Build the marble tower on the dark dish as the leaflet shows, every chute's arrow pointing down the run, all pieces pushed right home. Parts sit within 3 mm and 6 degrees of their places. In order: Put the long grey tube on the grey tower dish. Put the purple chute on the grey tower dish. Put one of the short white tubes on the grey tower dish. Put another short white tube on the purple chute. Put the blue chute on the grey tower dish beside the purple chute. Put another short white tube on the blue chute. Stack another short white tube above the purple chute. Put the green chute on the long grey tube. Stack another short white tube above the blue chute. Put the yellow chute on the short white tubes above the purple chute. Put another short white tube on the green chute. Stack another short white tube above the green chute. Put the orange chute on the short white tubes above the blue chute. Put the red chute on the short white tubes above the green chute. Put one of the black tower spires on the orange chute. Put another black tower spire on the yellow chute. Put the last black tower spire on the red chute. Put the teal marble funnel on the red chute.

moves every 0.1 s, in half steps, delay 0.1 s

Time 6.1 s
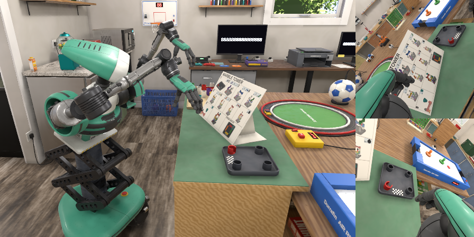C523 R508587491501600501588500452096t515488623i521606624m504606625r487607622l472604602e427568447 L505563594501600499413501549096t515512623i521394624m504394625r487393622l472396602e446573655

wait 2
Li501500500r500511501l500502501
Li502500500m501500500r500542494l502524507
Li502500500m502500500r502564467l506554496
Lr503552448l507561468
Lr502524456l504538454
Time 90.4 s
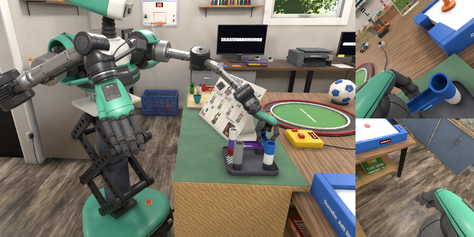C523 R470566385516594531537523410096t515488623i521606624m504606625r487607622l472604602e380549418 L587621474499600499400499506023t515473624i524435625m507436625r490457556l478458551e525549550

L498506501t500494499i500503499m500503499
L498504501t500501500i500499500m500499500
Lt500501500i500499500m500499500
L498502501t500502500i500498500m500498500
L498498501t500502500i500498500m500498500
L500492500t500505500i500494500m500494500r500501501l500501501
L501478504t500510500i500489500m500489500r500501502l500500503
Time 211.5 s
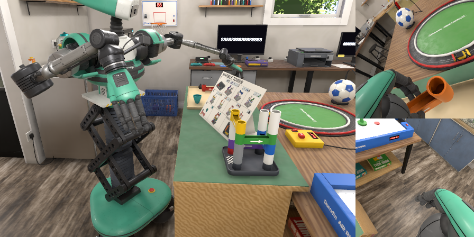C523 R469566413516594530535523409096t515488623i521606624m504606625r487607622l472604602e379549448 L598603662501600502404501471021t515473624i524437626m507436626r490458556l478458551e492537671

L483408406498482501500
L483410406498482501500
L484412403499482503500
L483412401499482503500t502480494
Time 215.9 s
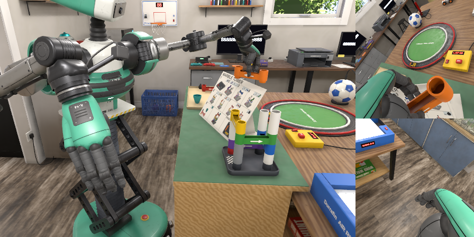C523 R465566353516594530535523409096t515488623i521606624m504606625r487607622l472604602e375549388 L580561523500600499433499426021t515473624i523437625m506437625r490457556l478458551e522532576

L495484470500484500500
L490492452500472500500
L486506435500460500500
L486518421500452500500
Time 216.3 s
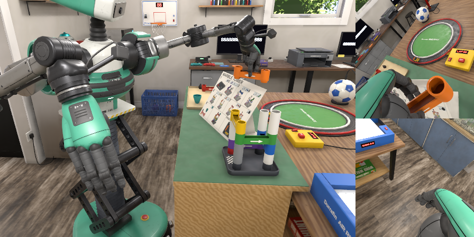C523 R465566353516594530535523409096t515488623i521606624m504606625r487607622l472604602e375549388 L578561512500600499449499414021t515473624i523437625m506437625r490457556l478458551e523521565

L485530412500448500500
L484538414500448500500t502477493i499512496m500510496
L484540422500454500500
L488532441500464500500
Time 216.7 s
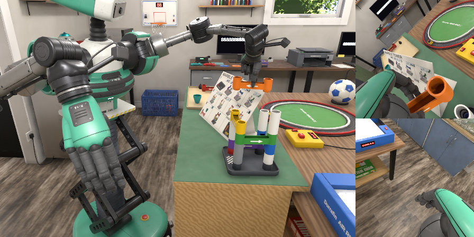C523 R466566353516594530535523409096t515488623i521606624m504606625r487607622l472604602e375549388 L575569494499600500485499401021t515473624i524437625m507437625r490457556l478458551e524517540

L491524461499476498500
L497512481499488498500t502479494i498511497
Lm499509496
Lt503480494i498510497
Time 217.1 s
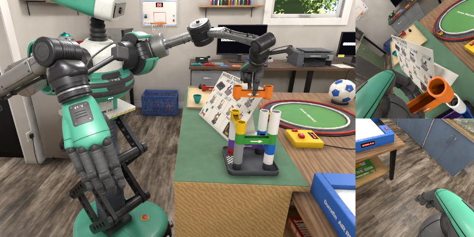C523 R465566353516594530535523409096t515488623i521606624m504606625r487607622l472604602e375549388 L574572488500600500497500400021t514473624i524437626m507437625r490457556l478458551e523518531

L498498501t503481495
L498502501t502482495i499509497m499508497
L498518501500498500500
L497538502498496501500t502481494
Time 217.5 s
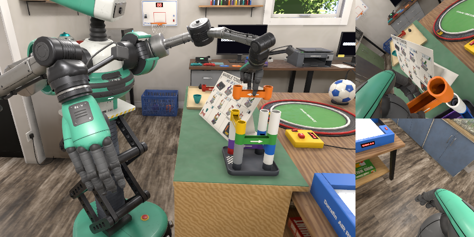C523 R465566353516594531535523409096t515488623i521606624m504606625r487607622l472604602e375549388 L573574488500600499497499400021t515473624i524437626m506437625r490457556l478458551e524519532

L497546502t502480494i498510497e505514504
L499546503500498500500e503512501
L501536502t502478493i498511496m500510496
L500528500
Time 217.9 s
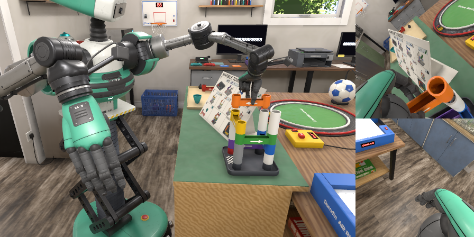C523 R466566353516594530535523409096t515488623i521606624m504606625r487607622l472604602e375549388 L573584489500600499499499400021t515473624i524437626m506437625r490457556l478458551e525522532

L498522501i498512496
L500518500t503477493
L500512500t503476492
L500508500
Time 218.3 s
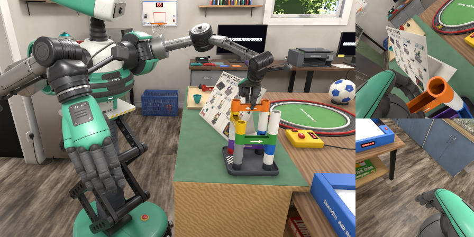C523 R465566353516594531535523409096t515488623i521606624m504606625r487607622l472604602e375549388 L573588489500600499499499400021t515473624i524437626m507437625r490457556l478458551e525524532

L500504500t503477493
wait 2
Lt502483495i499509497m499508497
L500502500t501494499i500503499m500503499
Lt500501500i500499500m500499500
L500500500t500501500i500499500m500499500
L498498501t500502500i500498500m500498500
L499492503t500502500i500498500m500498500
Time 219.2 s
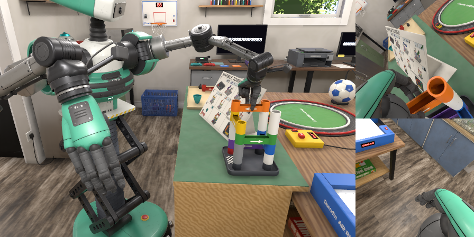C523 R465566353516594531535523409096t515488623i521606624m504606625r487607622l472604602e375549388 L573588489500600499499499400025t514475624i524435626m507435626r490457556l478458551e525524532

L503470505t500505500i499493500m500494500r500501501l500501501
L509450513t500509500i500489500m500489500r500501502
L526442543500502500500t501513500i500485500m500485500r500502506l501502505
L545446576t501510500i500488500m500488500r500501504l501501504e499478546
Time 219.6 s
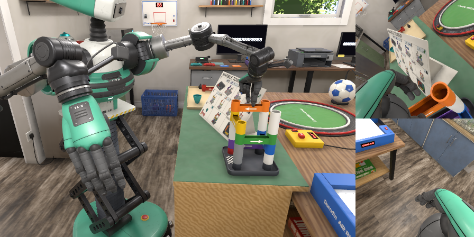C523 R465566353516594531535523409096t515488623i521606624m504606625r487607622l472604602e375549388 L575581491500600499499499400040t514482624i524427626m507427626r490458557l478459552e525521535

L558460599500502500500l501502504e499480556
L558474610500502500500r500502503l500501504e500490562
L555486617500504500500r500502503l500500504e501498567
L552494619r500501503e498504566
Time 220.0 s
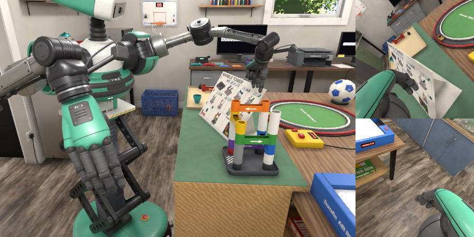C523 R465566353516594531535523409096t515488623i521606624m504606625r487607622l472604602e375549388 L587573513500600499497499400058t515490624i524417626m507417626r491460562l479462558e525518549

L547496622e494506567
L541498624502502499500t500499500r500499501e491508566
L535500626r500499501e492520568
L529500627502502499500r500499501
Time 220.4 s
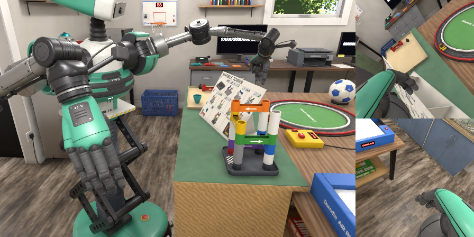C523 R465566353516594531535523409096t515488623i521606624m504606625r487607622l472604602e375549388 L597572540500600499495499400058t515490624i524417626m507417626r491460565l479461560e524521563

L521500627
L514500627
L506504630501502497500e478534572
L498506631e473538573
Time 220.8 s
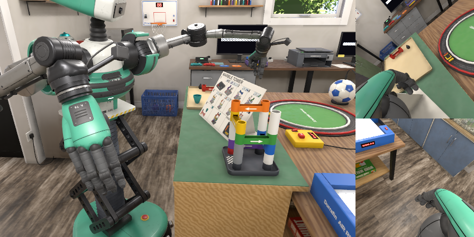C523 R465566353516594531535523409096t515488623i521606624m504606625r487607622l472604602e375549388 L602572568500600500494500400057t515489624i524417626m507417626r491460565l479461560e520526578

L489508632e470536567
L484510628
L477510625
L469510624
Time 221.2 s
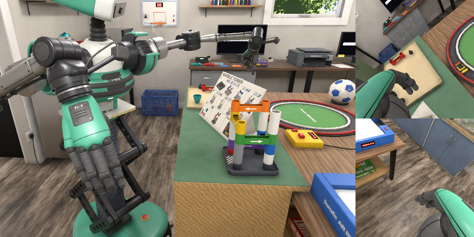C523 R465566353516594531535523409096t515488623i521606624m504606625r487607622l472604602e375549388 L599573597500600500493500400057t515489624i524417626m507417626r491460566l479461560e512534592

L460510625
L454510623
L447510619
L443514614
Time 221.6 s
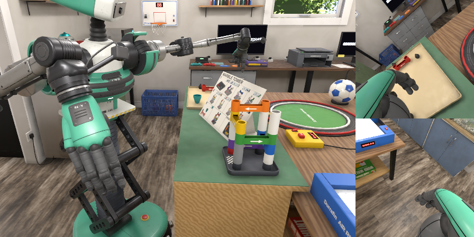C523 R465566353516594531535523409096t515488623i521606624m504606625r487607622l472604602e375549388 L590575625501600500493500400057t515489624i524417626m507417626r491460566l479461560e502545602

L442532605503500501500
L445554594
L446574586
L446584578500500500500e447546518
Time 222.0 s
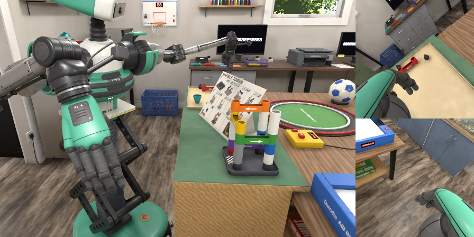C523 R465566353516594531535523409096t515488623i521606624m504606625r487607622l472604602e375549388 L578584648500600501493501400057t515489624i524417626m507417626r491460566l479461560e492555608

L446586571e451544513
L449580567e456536510
L451570561e461530506
L460558548
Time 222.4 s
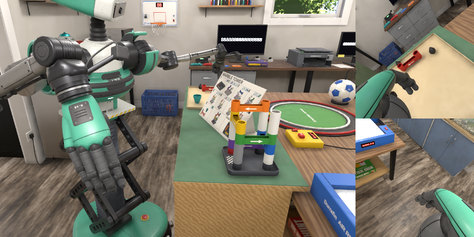C523 R465566353516594531535523409096t515488623i521606624m504606625r487607622l472604602e375549388 L566602664500600500493500400057t515489624i524417626m507417626r491460566l479461560e482563611

L477534527
hold
hold
hold
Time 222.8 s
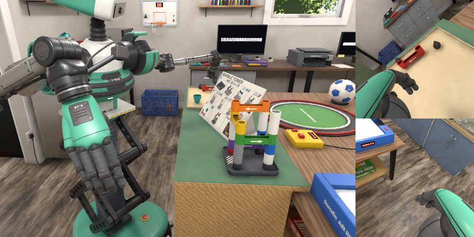C523 R465566353516594530535523409096t515488623i521606624m504606625r487607622l472604602e375549388 L562608669500600501493501400057t515489624i524417626m507417626r491460566l479461560e480565611

hold
hold
B499501500
B496505500
B493511500
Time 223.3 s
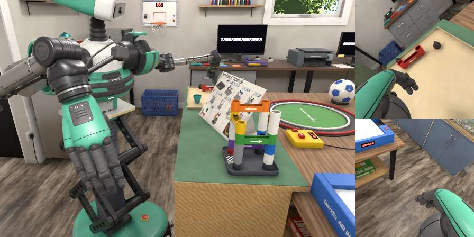C523 R465566353516594531535523409096t515488623i521606624m504606625r487607622l472604602e375549389 L562608669500600501493501400057t515489624i524417626m507417626r491460566l479461560e480565612

B489516500
B485521500
B481526500
B478530500
